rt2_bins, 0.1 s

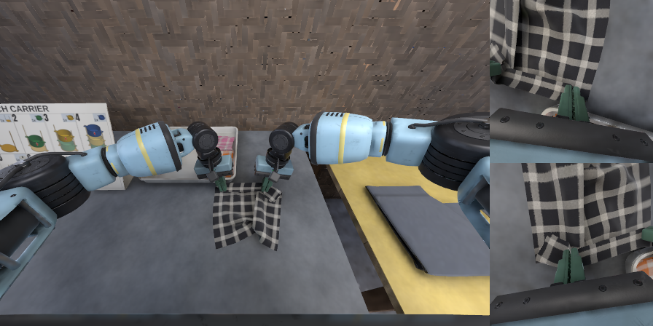R 536 -71 833, -10 18 -98, 2 98 18, 2. L 538 78 833, -9 -18 -98, -2 98 -18, 2. Base. Head 0 46. Camera 198 0 1304, 70 0 -72, 0 -100 0

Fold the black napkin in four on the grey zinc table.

0 128 128 128 128 128 128 254 128 128 127 128 128 128 255 128 128 128 128 128
